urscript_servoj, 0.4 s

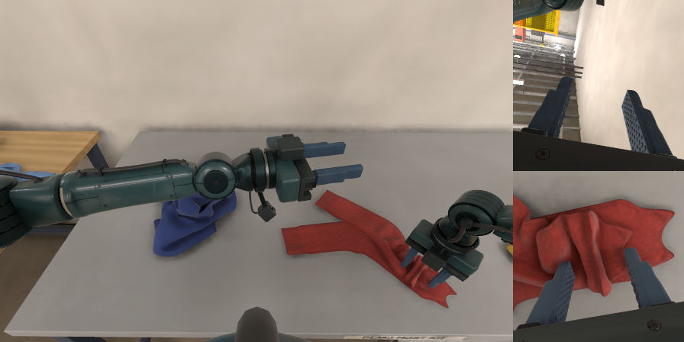R joints 65 73 -92 107 -105 67 -94, 381 -367 202, 0 1 -100, -76 -65 -1, 50. L joints 70 27 -85 108 96 -1 157, 426 -143 487, 17 -99 1, 99 17 0, 50. Torso joints 426. Base. Head 0 41. Camera 114 0 736, 75 0 -66, 0 -100 0
servoj([1.1288, 1.2769, -1.5977, 1.8677, -1.8314, 1.1736, -1.6396]) # right
rq_move(139) # right
servoj([1.2289, 0.4786, -1.4774, 1.8893, 1.6719, -0.0225, 2.7320]) # left
rq_move(140) # left
set_torso([0.426])
set_base([0.000, 0.000, 0.0000])
set_head([0.0017, 0.7203])

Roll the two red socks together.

rq_move(111) # right
